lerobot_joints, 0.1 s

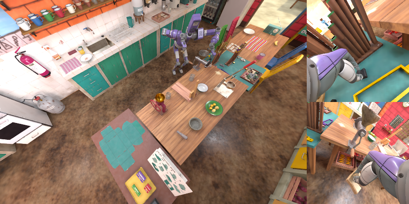R joints 35 119 34 138 102 -64 56, 410 -200 983, 0 0 -100, 99 14 0, 3, tips 15 33 124, 16 57 126, 7 45 63, -10 43 56. L joints -15 110 43 122 56 -65 83, 525 325 795, 0 0 -100, -92 -39 0, 4, tips 15 -33 124, 16 -61 125, 6 -44 74, -10 -40 66. Torso joints 240. Base. Camera 1816 -1015 2131, -46 7 -89, 24 97 -5
{"right_j1.pos": 35.2, "right_j2.pos": 119.0, "right_j3.pos": 34.3, "right_j4.pos": 137.7, "right_j5.pos": 101.7, "right_j6.pos": -63.8, "right_j7.pos": 56.3, "right_grip.pos": 3, "right_thumb_x.pos": 15.1, "right_thumb_y.pos": 33.0, "right_thumb_z.pos": 124.0, "right_index_x.pos": 16.0, "right_index_y.pos": 56.9, "right_index_z.pos": 125.7, "right_middle_x.pos": 6.7, "right_middle_y.pos": 45.2, "right_middle_z.pos": 62.8, "right_ring_x.pos": -10.0, "right_ring_y.pos": 42.7, "right_ring_z.pos": 56.2, "left_j1.pos": -15.5, "left_j2.pos": 109.5, "left_j3.pos": 43.5, "left_j4.pos": 122.4, "left_j5.pos": 55.8, "left_j6.pos": -65.3, "left_j7.pos": 83.0, "left_grip.pos": 4, "left_thumb_x.pos": 15.4, "left_thumb_y.pos": -33.3, "left_thumb_z.pos": 124.5, "left_index_x.pos": 16.0, "left_index_y.pos": -61.3, "left_index_z.pos": 125.3, "left_middle_x.pos": 6.3, "left_middle_y.pos": -43.6, "left_middle_z.pos": 74.1, "left_ring_x.pos": -10.3, "left_ring_y.pos": -40.2, "left_ring_z.pos": 66.2, "t1.pos": 240.1, "forward.pos": 0.0, "left.pos": 0.0, "turn_left.pos": 0.0}

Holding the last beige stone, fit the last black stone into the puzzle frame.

{"right_j1.pos": 35.2, "right_j2.pos": 119.0, "right_j3.pos": 34.3, "right_j4.pos": 137.6, "right_j5.pos": 101.8, "right_j6.pos": -63.9, "right_j7.pos": 56.2, "right_grip.pos": 1, "right_thumb_x.pos": 16.9, "right_thumb_y.pos": 45.4, "right_thumb_z.pos": 119.9, "right_index_x.pos": 18.0, "right_index_y.pos": 44.6, "right_index_z.pos": 121.4, "right_middle_x.pos": 6.6, "right_middle_y.pos": 45.3, "right_middle_z.pos": 63.3, "right_ring_x.pos": -10.0, "right_ring_y.pos": 42.7, "right_ring_z.pos": 56.1, "left_j1.pos": -15.5, "left_j2.pos": 109.5, "left_j3.pos": 43.5, "left_j4.pos": 122.4, "left_j5.pos": 55.8, "left_j6.pos": -65.3, "left_j7.pos": 83.0, "left_grip.pos": 2, "left_thumb_x.pos": 15.3, "left_thumb_y.pos": -35.2, "left_thumb_z.pos": 124.4, "left_index_x.pos": 15.9, "left_index_y.pos": -58.8, "left_index_z.pos": 125.3, "left_middle_x.pos": 5.5, "left_middle_y.pos": -43.6, "left_middle_z.pos": 74.0, "left_ring_x.pos": -10.3, "left_ring_y.pos": -40.2, "left_ring_z.pos": 66.3, "t1.pos": 240.1, "forward.pos": -0.2, "left.pos": 0.2, "turn_left.pos": 0.0}
